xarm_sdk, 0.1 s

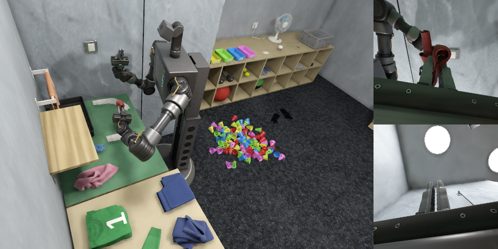R 343 -196 1292, -11 29 95, -99 -10 -8, 6. L 389 27 1000, 0 -100 0, 97 1 24, 12. Base. Camera 481 1241 2058, -32 -65 -69, -94 30 15
right.set_servo_cartesian([343.1, -195.8, 1291.9, -4.9, 17.5, 94.1])
right.set_gripper_position(47)
left.set_servo_cartesian([389.1, 27.4, 1000.2, 89.1, 76.3, -0.6])
left.set_gripper_position(92)
base.move(0.0, 0.0, 0.0)

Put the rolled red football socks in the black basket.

right.set_servo_cartesian([343.1, -196.1, 1291.8, -4.9, 17.5, 94.2])
right.set_gripper_position(62)
left.set_servo_cartesian([389.1, 27.2, 1000.2, 89.3, 76.2, -0.8])
left.set_gripper_position(47)
base.move(0.0, 0.0, -0.5)
